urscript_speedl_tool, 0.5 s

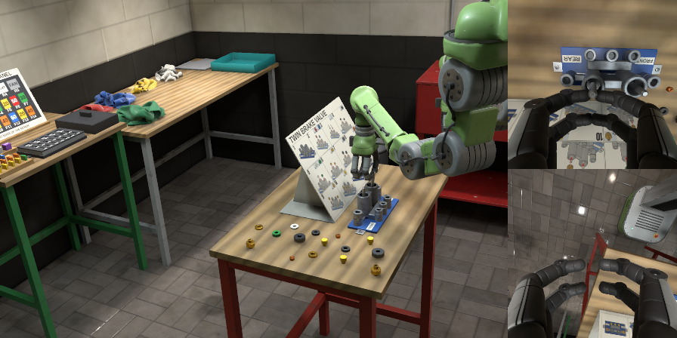R 617 756 1831, 0 100 0, -23 0 -97, 16, tips 19 -16 131, 18 16 131, -18 16 131, -18 -17 131. L 283 779 1592, 1 100 -1, -50 0 -87, 4, tips 18 10 131, 18 -10 131, -18 -6 129, -18 6 130. Base. Camera 882, -4 41 91, 100 9 0

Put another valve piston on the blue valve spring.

speedl(in_tool([0.001, 0.001, -0.001, 0.00, 0.00, 0.00]), a=5) # right
rq_move(223) # right
set_thumb([0.000, 0.000, 0.000]) # right
set_index([0.000, 0.000, 0.000]) # right
set_middle([0.000, 0.000, 0.000]) # right
set_ring([0.000, 0.000, 0.000]) # right
speedl(in_tool([0.003, 0.002, 0.006, 0.00, 0.00, -0.05]), a=5) # left
rq_move(219) # left
set_thumb([0.000, 0.025, 0.006]) # left
set_index([0.000, -0.025, 0.006]) # left
set_middle([0.000, -0.028, 0.007]) # left
set_ring([0.000, 0.030, 0.007]) # left
set_base([0.000, 0.000, 0.000])
